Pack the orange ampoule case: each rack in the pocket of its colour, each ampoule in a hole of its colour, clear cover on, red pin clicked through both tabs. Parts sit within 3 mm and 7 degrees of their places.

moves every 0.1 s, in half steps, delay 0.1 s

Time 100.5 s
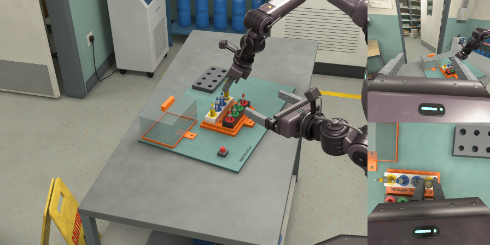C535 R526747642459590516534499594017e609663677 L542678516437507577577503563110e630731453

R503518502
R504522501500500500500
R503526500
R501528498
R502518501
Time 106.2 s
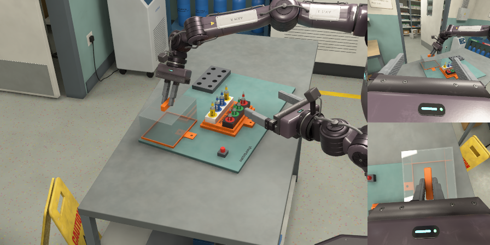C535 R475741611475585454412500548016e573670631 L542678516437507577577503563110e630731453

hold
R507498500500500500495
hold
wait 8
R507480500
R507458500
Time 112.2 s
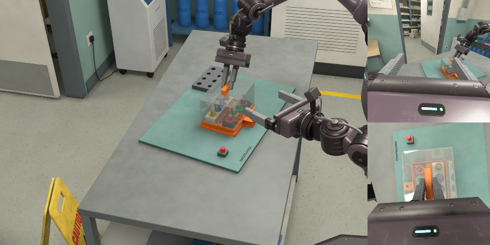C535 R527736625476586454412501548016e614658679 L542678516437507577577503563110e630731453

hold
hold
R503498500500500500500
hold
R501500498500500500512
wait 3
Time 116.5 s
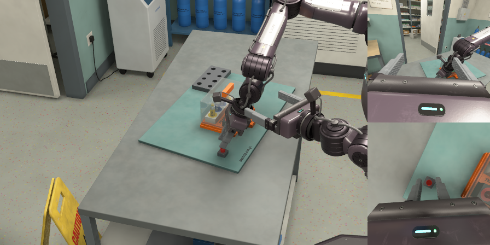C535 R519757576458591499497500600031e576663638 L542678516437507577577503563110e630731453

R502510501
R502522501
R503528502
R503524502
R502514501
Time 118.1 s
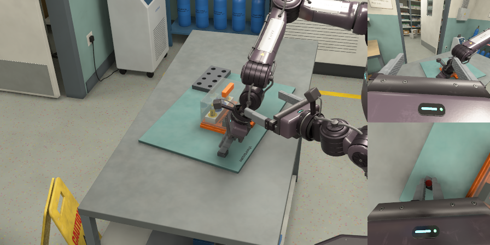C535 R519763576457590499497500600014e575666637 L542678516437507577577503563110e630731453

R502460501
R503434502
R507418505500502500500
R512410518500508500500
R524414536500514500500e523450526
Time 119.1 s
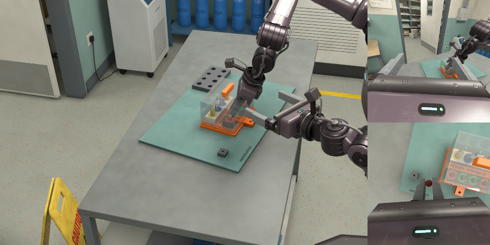C535 R532735595458590509522500598014e588647653 L542678516437507577577503563110e630731453

R560504586500534500500e541476539
R554528577500530500500e528504537
R545554565501524498500
R526576540501514498500
R510586517
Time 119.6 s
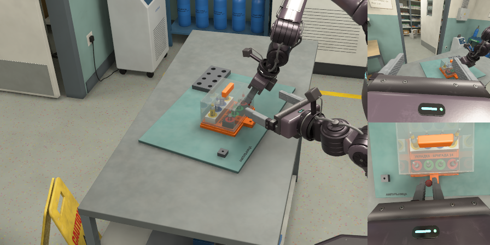C535 R545743615463590520547500588014e594649662 L542677516437507577577503563110e630731453

R505572503e480548498
R504548501
R503522500
hold
hold
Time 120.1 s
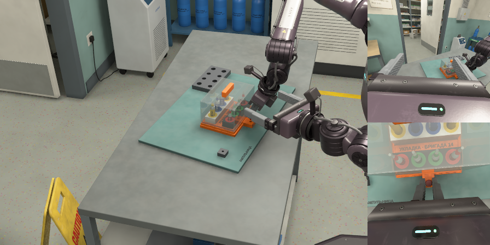C535 R546758616463590521548499588014e591656661 L542677516437507577577503563110e630731453

hold
hold
hold
R502504501499502502500
R502508501500502503500
R504510501
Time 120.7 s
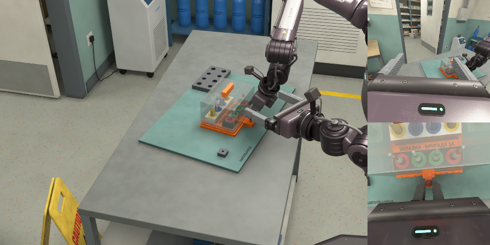C535 R546759616462590521549500587014e591657661 L542678516437507577577503563110e630731453

R503510500
R502510501
R502512501
R503512502
hold
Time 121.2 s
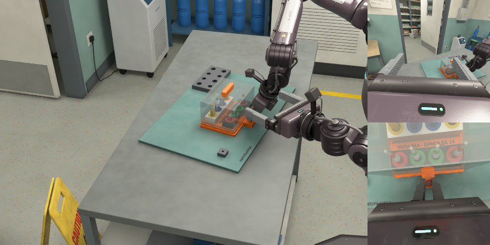C535 R546761616462590522549500587014e590658660 L542677516437507577577503563110e630731453

hold
R502512501
R502518501
R502522501
R502526501
R502526501
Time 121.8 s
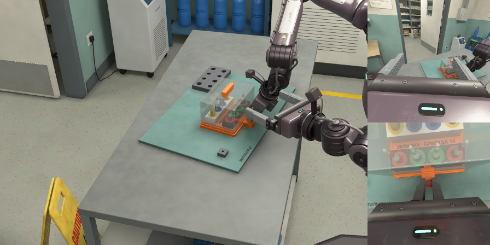C535 R546761616461589522549500587015e589659660 L543677516437507577577503563110e630731453

hold
hold
hold
R502506501
R502498501
R503496500
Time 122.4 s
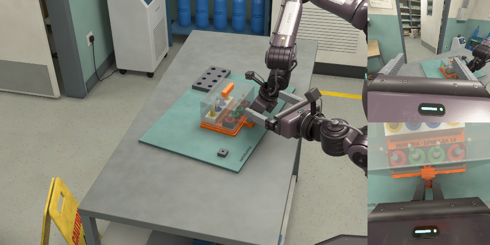C535 R546763616462590522549499587014e589660660 L542678516437507577577502563110e630731453

hold
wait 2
R503496500500500500510
R503496500500500500509
hold
hold
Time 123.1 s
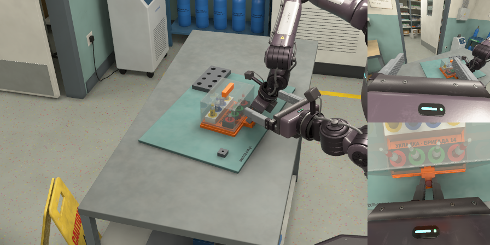C535 R546763616462590522549499587014e589660660 L542677516437507577577503563110e630731453

hold
hold
R502496501
R500480503
R502458501500496500510
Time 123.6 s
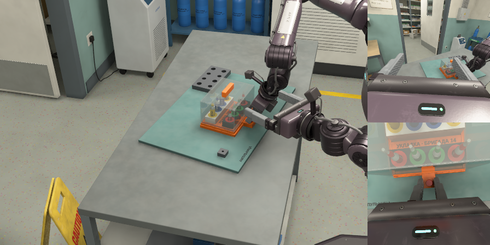C535 R546760616462590521548500587023e590658661 L542678516437507577577502563110e630731453

R503430500498486499500
R503406500498476499521e547452530
R503394500500470497500e555450533
R502392497500466497532e559460534
R502396497500466497500e559468531
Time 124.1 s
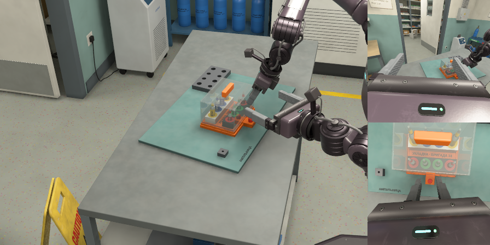C535 R546735615460591512527500596048e603647669 L542677516437507577577503563110e630731454

R500402497498468499512e553474522
R500422497498474499500
R503446500501482498500e525482505
R503472500e513484502
R501490498500498500500
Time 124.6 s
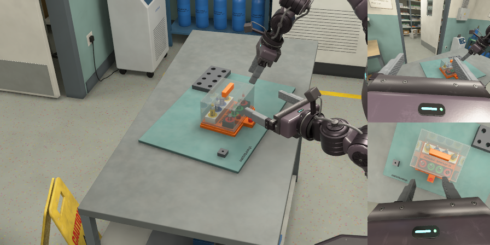C535 R546717614459591503507500600060e613642673 L542677516437507577577503563110e630731453

hold
R502500501
hold
hold
hold
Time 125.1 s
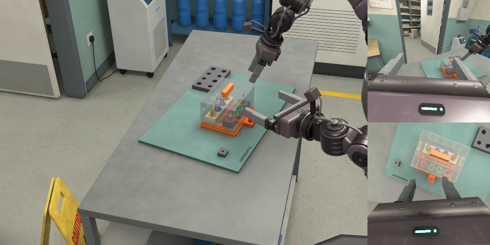C535 R546717614459591503507500600060e613641673 L542678516437507577577503563110e630731453

hold
hold
hold
hold
hold
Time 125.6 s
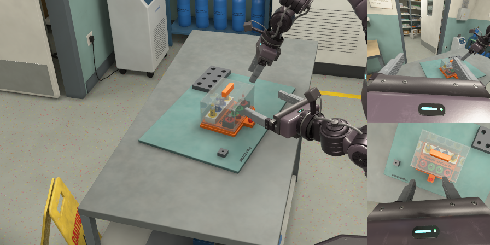C535 R546717614459591503507500600060e613641673 L542678516437507577577503563110e630731453

done
